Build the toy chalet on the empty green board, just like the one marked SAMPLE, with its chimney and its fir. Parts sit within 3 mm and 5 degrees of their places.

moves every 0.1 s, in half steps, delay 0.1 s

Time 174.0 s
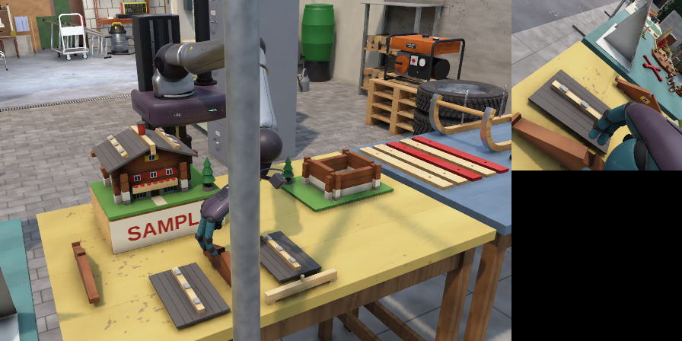C522 R480634473500600501412500452036t515521624i524573626m507572625r490540566l479540559e493543567

hold
R498510502t500505500i500494500m500495500
R500520502
R500528502i500494500m500495500
R498530502t500504500i500494500m500495500
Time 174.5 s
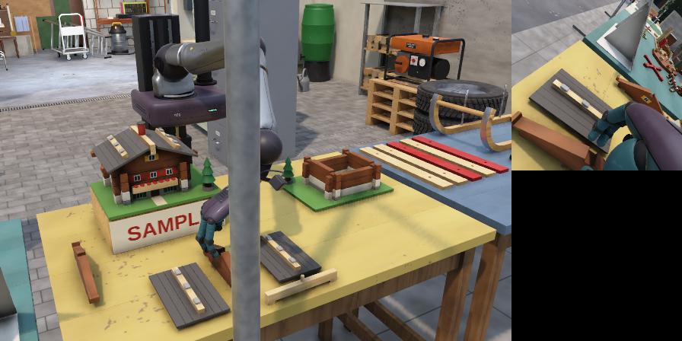C522 R481637473500600501412500452027t515526624i524567626m507568625r490540566l479540559e493544567

R498524502t500504500i500494500m500495500
R498518502i500494500m500495500
R498510500t500504500i500494500m500495500
Rt500504500i500494500m500495500
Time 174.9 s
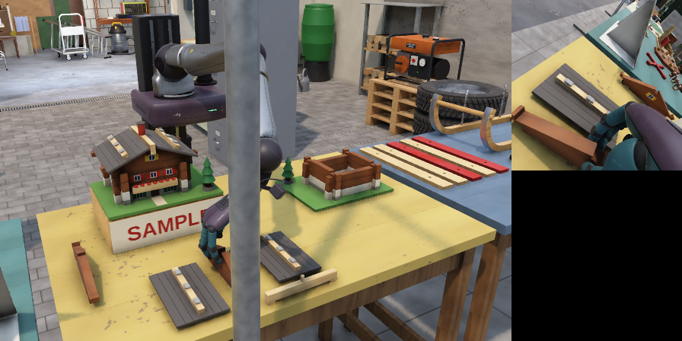C522 R481640473500600501412500452018t515529624i524561626m507563625r490540566l479540559e493547567

Rt500499500i500499499m500495500
R498500502t500499500
Rt501510497i499494498m499497498r500500499
Rt502520494i498489497m499494496r500500497l500500497
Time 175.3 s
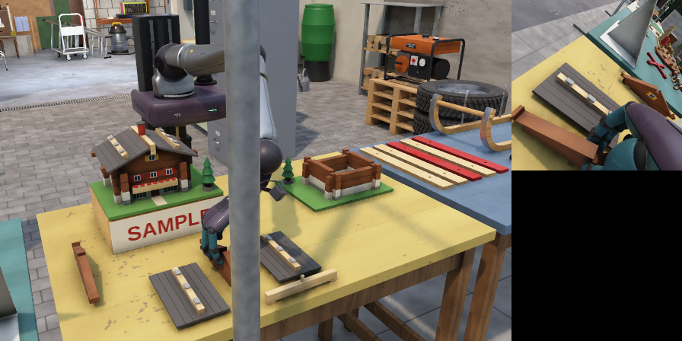C522 R481641473500600501412500452015t515528625i524559625m507558626r490540566l479540559e493547566

Rt502526491i498487496m499491495
Rt502524492i497487495r500500497
R498494502r500500497l501500498
R498484500t503522492l501501498
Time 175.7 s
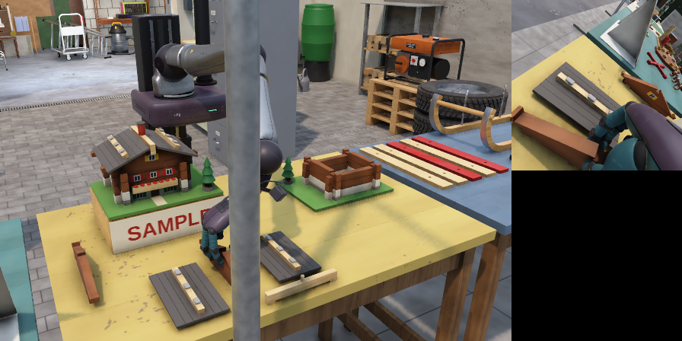C522 R481641473500600501412500452013t515531624i524558626m506559625r490540563l479540556e493547566

R500472504i498486495r500500497l501501498
R504460508500498500500r500500497l500500498
R516456522500492500500
R532456540500484500500r500501497l500500498
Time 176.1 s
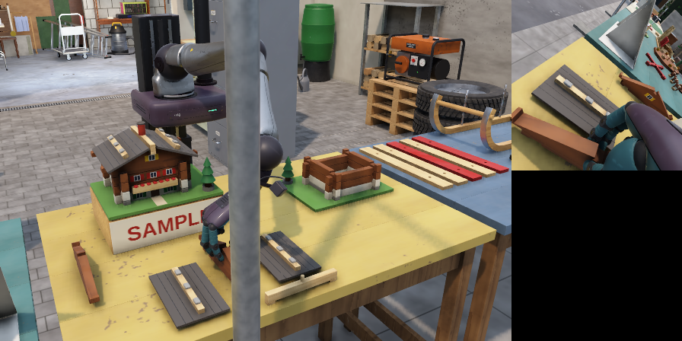C522 R481636474500600501413500451012t515531624i524558626m506559625r490540559l479540554e494543568

R554460562500472500500
R570462582500464500500
R582464596500458500500r499501499l500501499
R588464604500456500500
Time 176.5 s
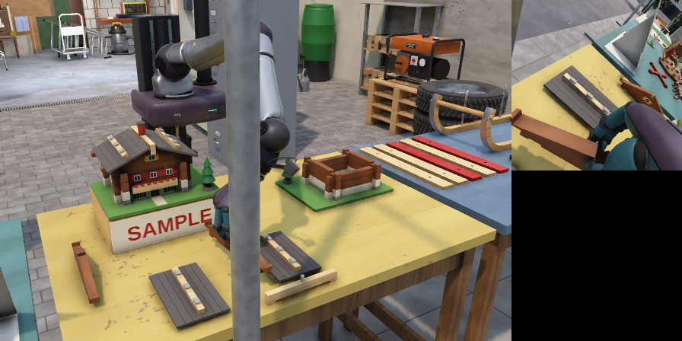C522 R491630484500600500421500438012t515531624i524558626m506559625r490541557l479540552e501531581

R590466606500454500500
R592468606500454500500r500501499l500501499
R590470606502454500500
R590470606502454500500
